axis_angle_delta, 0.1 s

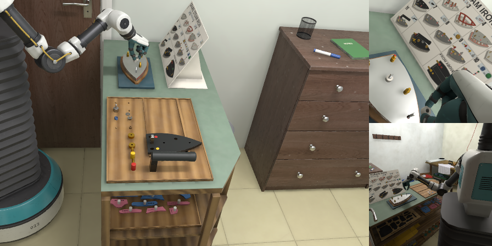R 547 -347 123, 0 0 -100, 99 -13 0, 3, tips 15 34 124, 16 59 125, 7 45 63, -10 42 56, -22 42 51. Base. Camera -467 -1517 979, 61 50 -61, 70 -70 13

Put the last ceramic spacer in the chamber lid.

position: 0.2 0.3 -0.1; rotation: 0.13 -0.20 0.97 1.0; gripper: 0.0; thumb: 0.2 1.4 -0.5; index: 0.2 -1.3 -0.5; middle: 0.0 0.0 0.0; ring: 0.0 0.0 0.0; little: 0.1 0.0 0.0
base: 0.0 0.0 0.0
